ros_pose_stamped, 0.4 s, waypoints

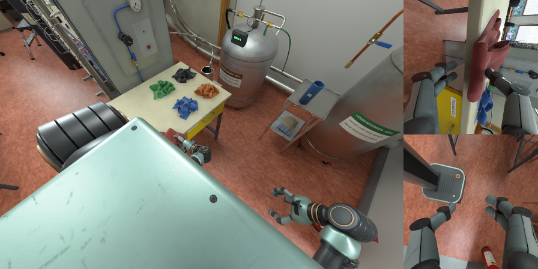R 322 -156 922, -5 43 -90, 96 25 7, 55, tips 0 -36 145, 12 35 147, -12 36 147. L 312 417 777, -2 90 -43, -1 43 90, 50, tips 0 34 146, 12 -33 147, -12 -33 147. Base. Head 40 60. Camera 103 43 1548, 38 32 -87, 64 -77 0
right_pose: {position: {x: 0.3218, y: -0.1558, z: 0.9220}, orientation: {x: -0.590, y: -0.777, z: -0.160, w: 0.150}}
right_gripper: {position: 0.0547}
right_thumb: {thumb_x: 0.0000, thumb_y: -0.0364, thumb_z: 0.1454}
right_index: {index_x: 0.0115, index_y: 0.0350, index_z: 0.1466}
right_middle: {middle_x: -0.0115, middle_y: 0.0358, middle_z: 0.1470}
left_pose: {position: {x: 0.3123, y: 0.4172, z: 0.7772}, orientation: {x: 0.007, y: -0.847, z: -0.532, w: 0.006}}
left_gripper: {position: 0.0505}
left_thumb: {thumb_x: 0.0000, thumb_y: 0.0345, thumb_z: 0.1457}
left_index: {index_x: 0.0115, index_y: -0.0329, index_z: 0.1472}
left_middle: {middle_x: -0.0115, middle_y: -0.0332, middle_z: 0.1468}
base: {forward: 0.0000, left: 0.0000, turn_left: 0.000}
head: {pan: 0.699, tilt: 1.046}

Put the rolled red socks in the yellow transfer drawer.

right_pose: {position: {x: 0.3216, y: -0.1551, z: 0.9222}, orientation: {x: -0.585, y: -0.781, z: -0.157, w: 0.149}}
right_gripper: {position: 0.0542}
right_thumb: {thumb_x: 0.0000, thumb_y: -0.0365, thumb_z: 0.1454}
right_index: {index_x: 0.0115, index_y: 0.0360, index_z: 0.1474}
right_middle: {middle_x: -0.0115, middle_y: 0.0340, middle_z: 0.1467}
left_pose: {position: {x: 0.3123, y: 0.4172, z: 0.7852}, orientation: {x: 0.002, y: -0.847, z: -0.532, w: 0.003}}
left_gripper: {position: 0.0328}
left_thumb: {thumb_x: 0.0000, thumb_y: 0.0252, thumb_z: 0.1458}
left_index: {index_x: 0.0115, index_y: -0.0218, index_z: 0.1473}
left_middle: {middle_x: -0.0115, middle_y: -0.0248, middle_z: 0.1468}
base: {forward: 0.0000, left: -0.0003, turn_left: 0.000}
head: {pan: 0.698, tilt: 1.046}
